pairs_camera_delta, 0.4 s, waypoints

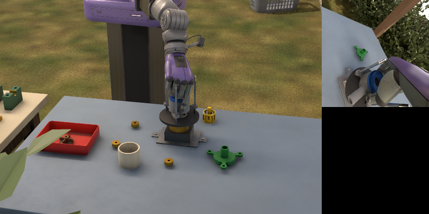R 53 -15 1385, -15 89 44, 27 46 -84, 29, tips 13 11 123, 15 78 123, 7 32 70, -8 28 64, -17 31 57. Base. Camera 1561, -2 -88 -47

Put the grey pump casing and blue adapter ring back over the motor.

position x=+0 y=+11 z=+6 rotation rx=+0.7 ry=+0.2 rz=-0.3 grip=-15 thumb thumb_x=+1 thumb_y=+24 thumb_z=-5 index index_x=+3 index_y=-24 index_z=-4 middle middle_x=+0 middle_y=+0 middle_z=+0 ring ring_x=+0 ring_y=+0 ring_z=-1 little little_x=+1 little_y=+0 little_z=+1 | base forward=+0 left=+0 turn_left=+0.0
